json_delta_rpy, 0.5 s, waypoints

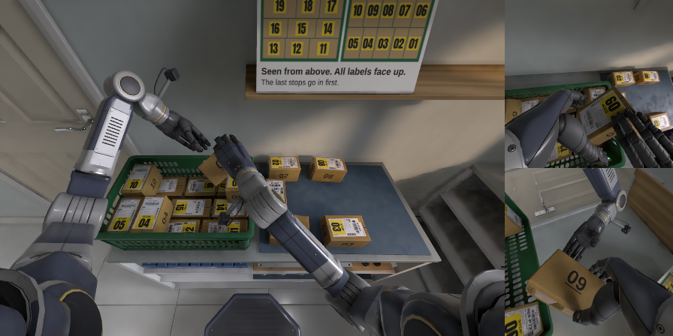R 509 67 330, 79 4 -61, 44 66 61, 79, tips 16 1 124, 20 94 125, 4 95 125, -13 95 122, -28 91 109. L 535 154 346, -44 -65 -62, -79 -5 61, 96, tips 15 14 122, 21 -108 123, 4 -108 124, -13 -108 121, -28 -104 102. Base. Head 0 50. Camera 111 1 749, 64 0 -77, 0 -100 0

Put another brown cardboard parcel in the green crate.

{"right": {"position": {"x": 0.1, "y": -0.1, "z": 0.6}, "rotation": {"roll": 0.2, "pitch": -0.1, "yaw": 0.0}, "grip": 0.67, "thumb": {"thumb_x": -1.0, "thumb_y": 36.0, "thumb_z": -3.0}, "index": {"index_x": 0.2, "index_y": -18.9, "index_z": 0.9}, "middle": {"middle_x": 0.5, "middle_y": -9.1, "middle_z": -0.7}, "ring": {"ring_x": 0.3, "ring_y": -4.4, "ring_z": -0.3}, "little": {"little_x": -0.3, "little_y": 0.4, "little_z": -0.2}}, "left": {"position": {"x": 31.6, "y": -0.8, "z": 0.2}, "rotation": {"roll": 0.1, "pitch": 0.0, "yaw": 0.0}, "thumb": {"thumb_x": 0.1, "thumb_y": -0.1, "thumb_z": -0.5}, "index": {"index_x": -0.1, "index_y": -0.1, "index_z": -0.5}, "middle": {"middle_x": 0.1, "middle_y": -0.6, "middle_z": -0.1}, "ring": {"ring_x": 0.1, "ring_y": 0.4, "ring_z": -0.1}, "little": {"little_x": -0.4, "little_y": -1.8, "little_z": -1.3}}, "base": {"forward": 0.0, "left": -0.2, "turn_left": 0.0}}
